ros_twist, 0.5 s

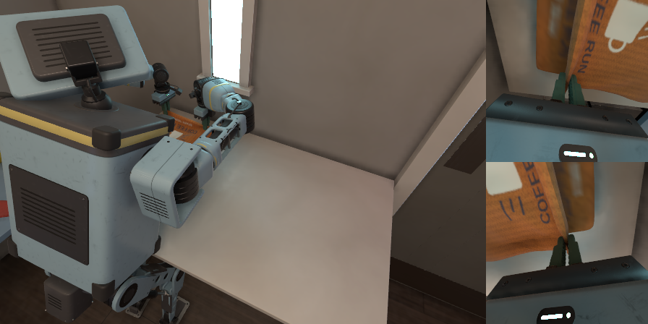R 580 -46 124, 0 0 -100, 99 -11 0, 7. L 601 186 122, -1 -1 -100, -99 11 1, 8. Base. Camera -306 -545 887, 68 23 -70, 37 -93 5

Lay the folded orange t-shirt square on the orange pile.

right_twist: {linear: {x: 0.023, y: -0.001, z: -0.024}, angular: {x: 0.01, y: 0.03, z: 0.00}}
right_gripper: {position: 0.007}
left_twist: {linear: {x: 0.024, y: -0.001, z: -0.023}, angular: {x: 0.00, y: 0.03, z: 0.00}}
left_gripper: {position: 0.007}
cmd_vel: {linear: {x: 0.000, y: 0.000}, angular: {z: 0.000}}
